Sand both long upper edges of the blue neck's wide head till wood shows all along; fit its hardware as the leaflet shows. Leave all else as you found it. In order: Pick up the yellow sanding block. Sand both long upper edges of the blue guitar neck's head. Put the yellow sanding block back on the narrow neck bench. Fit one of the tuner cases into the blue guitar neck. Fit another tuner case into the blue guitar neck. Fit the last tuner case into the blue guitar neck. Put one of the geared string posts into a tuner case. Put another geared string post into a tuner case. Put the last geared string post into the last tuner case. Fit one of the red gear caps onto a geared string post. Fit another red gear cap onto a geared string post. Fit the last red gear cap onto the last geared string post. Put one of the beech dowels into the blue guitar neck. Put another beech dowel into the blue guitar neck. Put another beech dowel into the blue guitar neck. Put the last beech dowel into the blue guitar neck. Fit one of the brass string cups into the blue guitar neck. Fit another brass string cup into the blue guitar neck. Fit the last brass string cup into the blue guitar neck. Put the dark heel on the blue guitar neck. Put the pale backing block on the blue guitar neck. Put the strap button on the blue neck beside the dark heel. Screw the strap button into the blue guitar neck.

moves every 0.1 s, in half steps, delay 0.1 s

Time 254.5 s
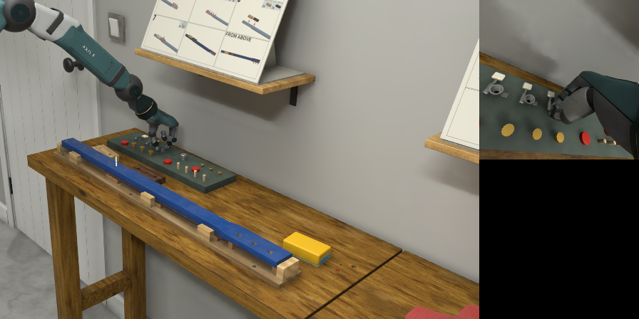C523 R451660639494599512589500546004t515532624i516559625m506544567e375554573

R499462499
R499466499m500500497
R500480500
hold
hold
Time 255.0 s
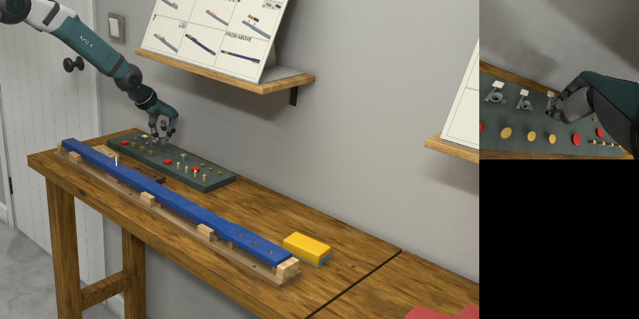C523 R451653639494599512589500546004t515532624i516559625m506544563e374551571

hold
R491494486
R479490470
R463486446500502500500
R451484429500504500500
R443478417500506500500
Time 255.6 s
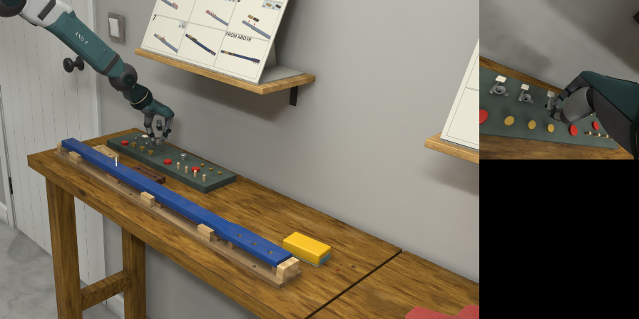C523 R445651629494599513590500545004t515532624i516559625m506544563e370541567

R442474413500506500500
R442466413499506501500
R443460417499506501500
R442468416499508501500
R442480413499508501500
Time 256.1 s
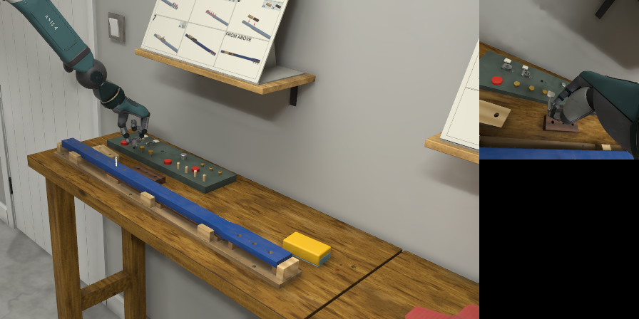C523 R432643610496599513592499540004t515532624i516559625m506544563e360524555

R443492414499508501500
R449498420499508501500
R460500438499508501500
R473500458
R488500478499502501500
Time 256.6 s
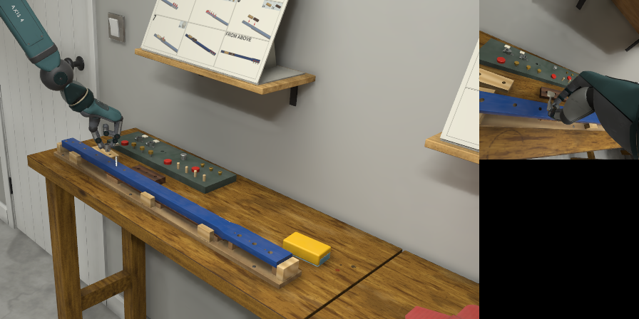C523 R418642590496599513594499533004t515532624i516559625m506544563e353517547

hold
R500500497
hold
hold
B504500500
B511500500
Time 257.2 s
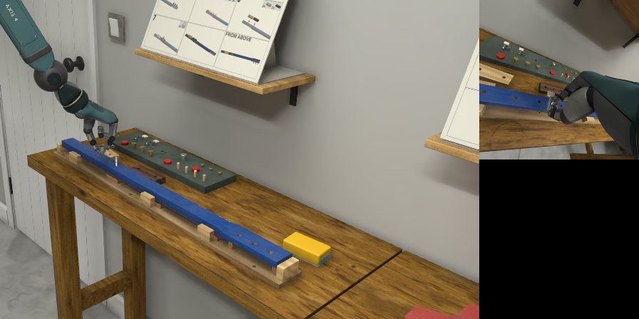C523 R418642589496599513594500533004t515532624i516559625m506544563e353516546

B520500500
B529500500
B537500500
B544500501
B551500501
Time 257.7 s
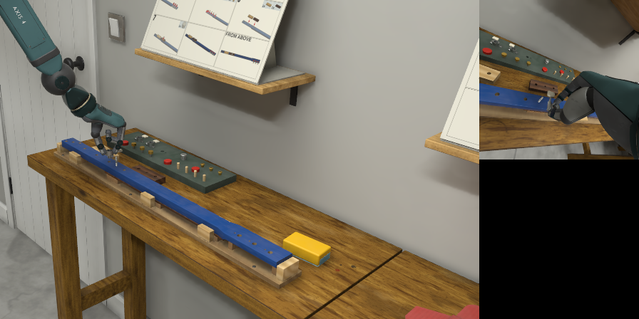C523 R427642580496599513594500533004t515532624i516559625m506544563e363516535

B558500501
B563500500
B567500500
B571500501
B573500501
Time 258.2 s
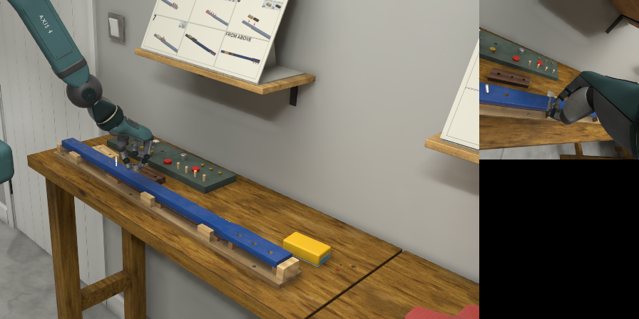C523 R449642558496599513594500533004t515532624i516559625m506544563e386516512

B575500501
B576500500
B576500501
B574500501
B571500501
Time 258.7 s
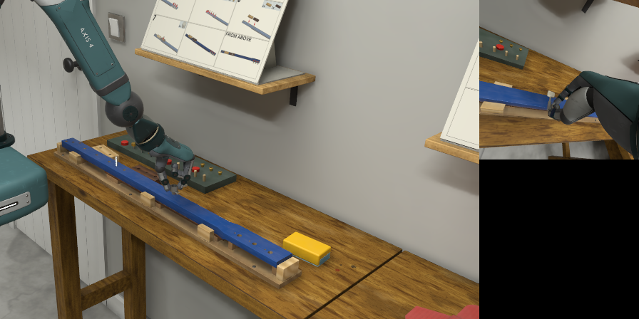C523 R476642530496599513594500533004t515532624i516559625m506544563e413516485

B568500500
B563500500
B558500500
B552500501
B546500501
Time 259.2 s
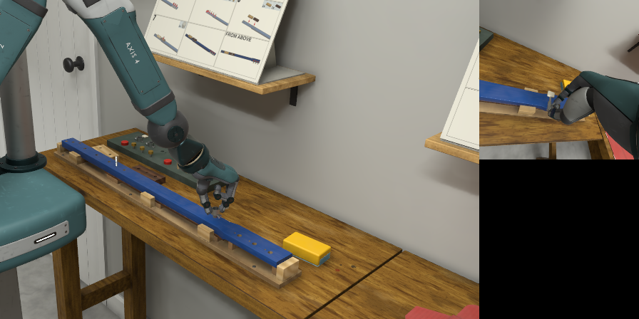C523 R499642507496599513594500533004t515532624i516559625m506544563e435516462

B538500501
B530500500
B521500500
B513500500
hold
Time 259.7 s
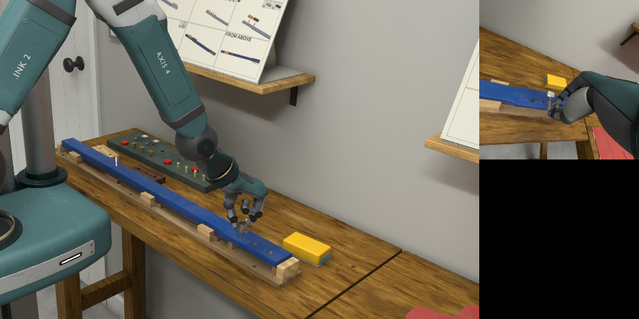C523 R510642496495599513594500534004t515532624i516559625m506544563e445516452

hold
hold
hold
hold
R500500503490488502500
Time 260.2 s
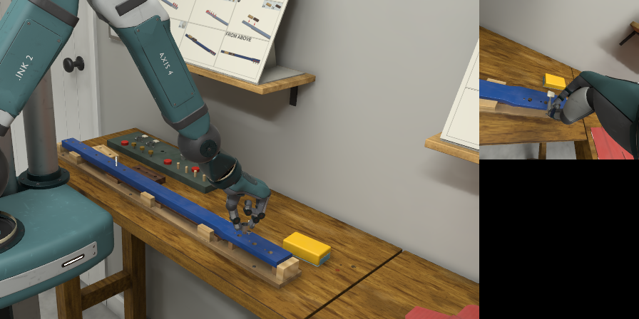C523 R511642496496599513594500534004t515532624i516559625m506544563e445516452

R500500508479474502500
R502502513466456504500
R500504514458442507500
R502506516454432508500
R500506517455426510500
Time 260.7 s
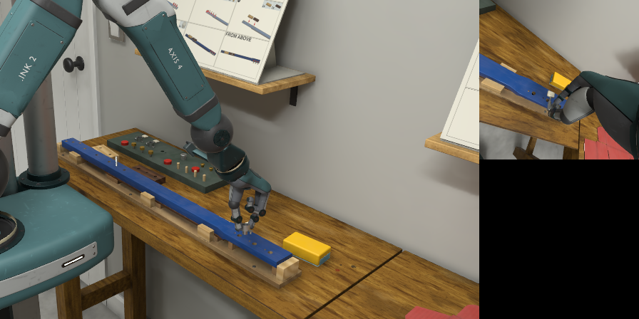C523 R511643497493598480573518566004t515532624i516559625m506544563e447518455

R498506517458424512500
R498506514462422514500
R498506514464420515500
R496506513467418518500
R497506511471418519500
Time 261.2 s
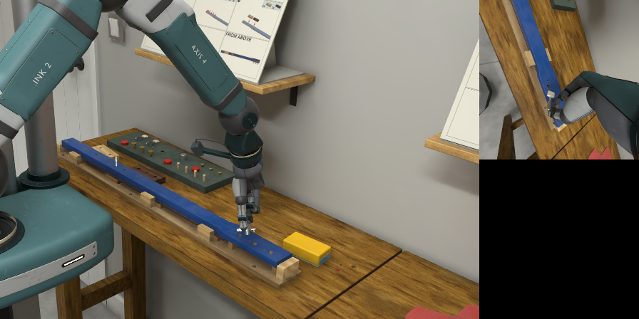C523 R511644499506587450520548586004t515532624i516559625m506544563e453525463

R496506510474418522500t501519494m500501499
R497506509477420525500
R499506507481420526500
R497504506484420529500
R497504506488422533500
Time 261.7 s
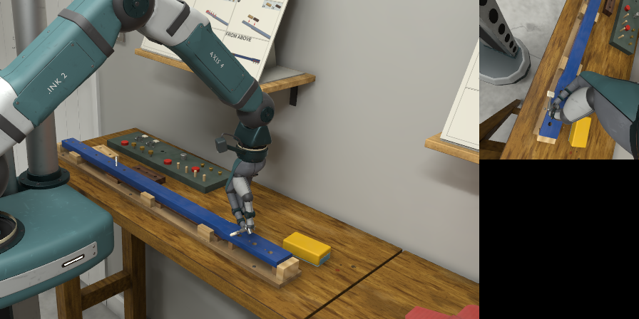C523 R511645501530579447446560559005t515532624i516560625m506545562e458534470

R499504504491424536500
R502504504494424538500
R502502504498426540500
R503502506501430542500
R503502506504432545500
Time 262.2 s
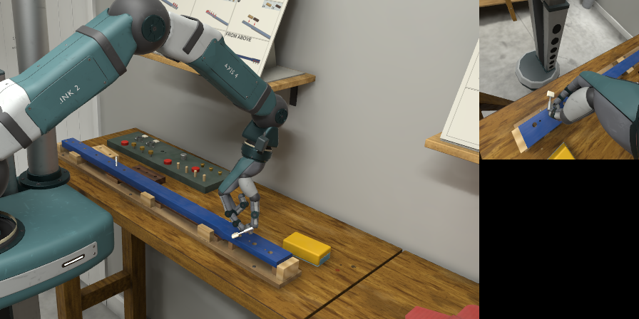C523 R512646503533587463408539511005t515532624i516560625m506545562e464545476

R503504506507436548500
R503504506510440548500
R502504507510448545500
R496510513506464531500
R491514516505480515500
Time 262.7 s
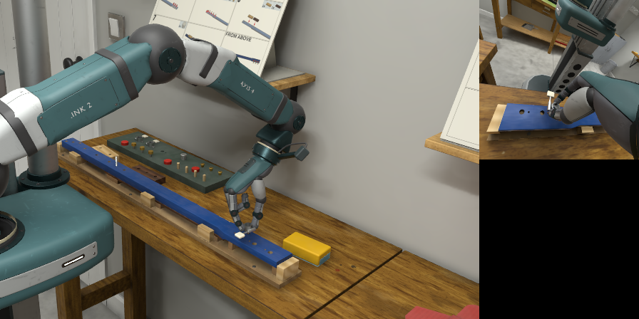C523 R512648505508598482408500460005t514532624i516560625m506545562e469558480

R490510513502490504500
hold
R499500501500500500500
hold
hold
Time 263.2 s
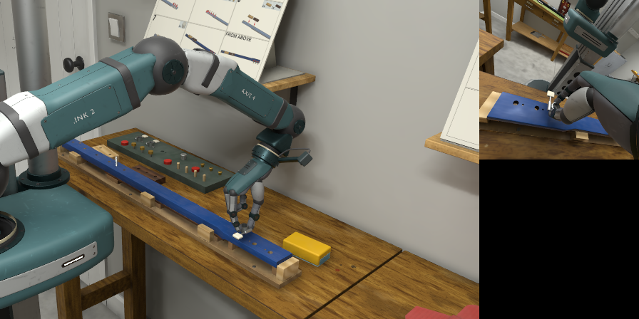C523 R510649507507598483410498456005t514532624i516560625m506545562e469560481

R493504504500498500500
R489508509
R488510510
R492510509500498500500
R496508504
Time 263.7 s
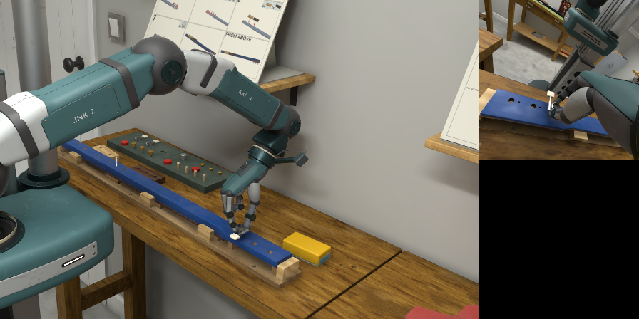C523 R508651509507598483411498455005t514532624i516560625m506545562e468560483

R497504503
R499500501500500500500
R500500500
R504500498
R503500497500502500500
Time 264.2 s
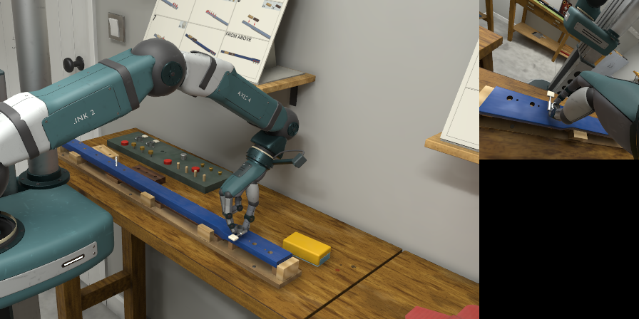C523 R508651509507598483411498454005t514532624i516560625m506545562e468561483

R503500497
R500500497
R498502496
R497502497
R497500500
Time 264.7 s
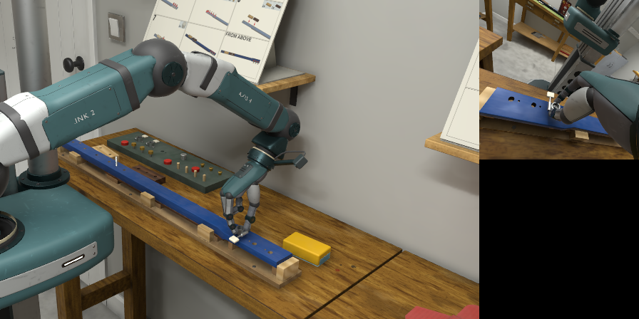C523 R508652509507598482411498455005t514532624i516560625m506545562e468561482

R496500502
R497500503500498500500t503518494
R499500504
R500500503
R501500501
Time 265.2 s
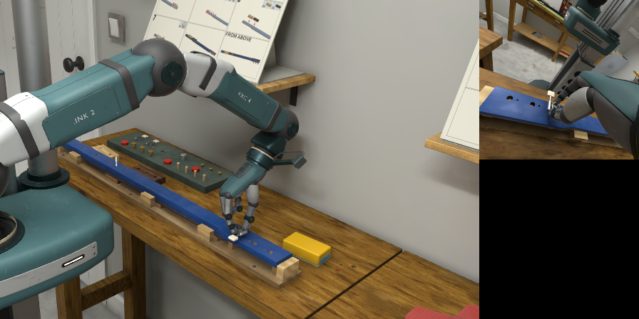C523 R508652509507598482411498454005t515532624i516560625m506545562e468561483

R504500498
R503500497500502500500
hold
R499500499500500500500
hold
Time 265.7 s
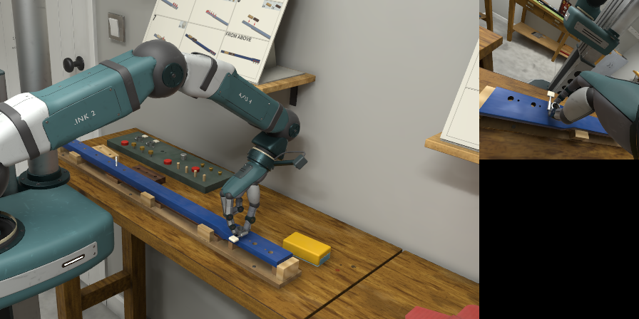C523 R508652509507598482411498455005t515532624i516560625m506545562e468562483

hold
hold
R499504501
R499508501
hold
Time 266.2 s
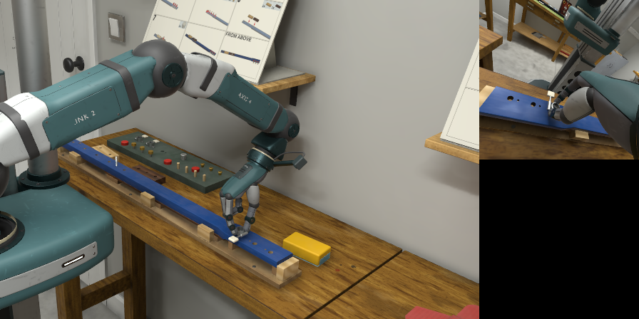C523 R508653509507598482411498455005t515532624i516560625m506545562e468562483

R499502499
R499500499
hold
Rt501514496i502487496
Rt501505499i501495499
Rt500499500i500501500
Rt500497500i500503500
Rt500495500i500505500
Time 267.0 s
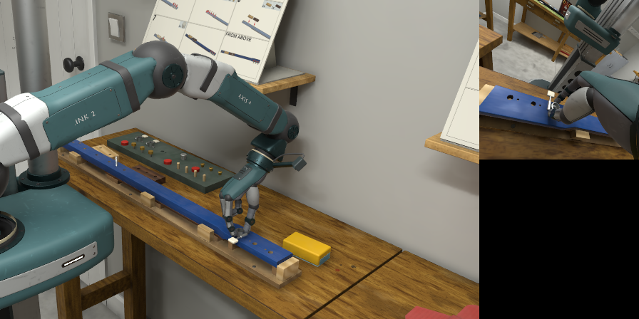C523 R508653509507598482411498455008t515530625i516562626m506545562e468562483

Rt500495500i499506500m500499505
Rt500497500m500499504
Ri500502500m500499508
Rt500501500m500500505
R500492500m500500503
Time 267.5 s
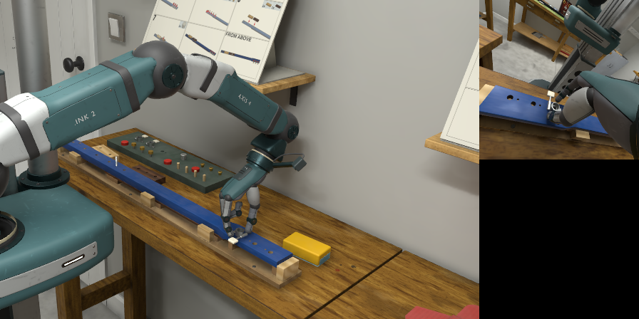C523 R508653509507598482411498455014t515526625i515568626m507544570e468562483

R499484501m500500502
R499480501m500500502
R499484501
R500490500m500500502
R500496500m500500502
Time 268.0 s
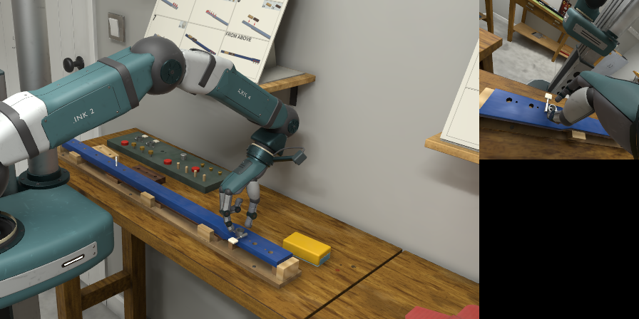C523 R508649510507598482411498454013t515527625i515568626m507544572e468560483

hold
Rt500506500i500493500
Rm500500501
Ri500493500
Rt500505500i501493500
Rt500505500i501493500
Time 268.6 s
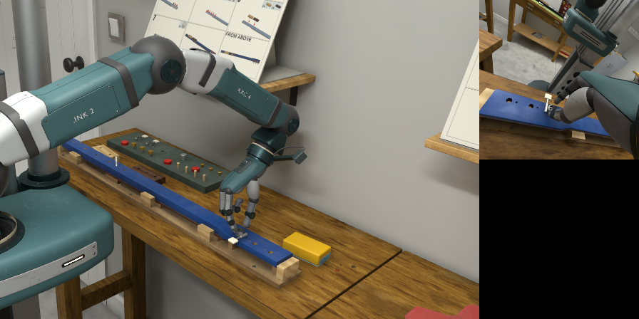C523 R508649510507598482411498454003t515533625i516560626m507543574e468560483

Rt500505500i501493500
Rt500505500i501493499
Rt500505500
R500500500t500505500i500497499
R500506500t500505498i501494498
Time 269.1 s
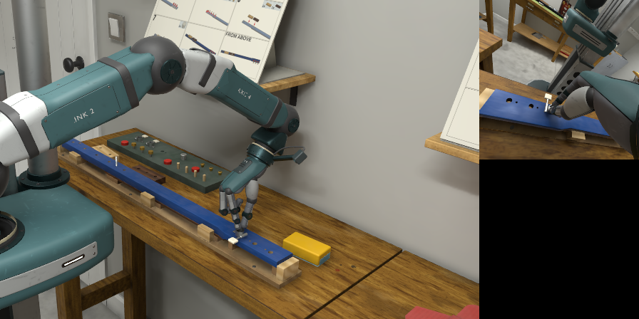C523 R508649510507598482411498454000t515539625i517552626m507543574e468560483

R500510500t500508497i501492497m500500497
R500514500t500504498i501495498
R500514500t500508497i501491497m500500497
R500518500t501509497i502490496m500500497
R500522500t501510497i502489496
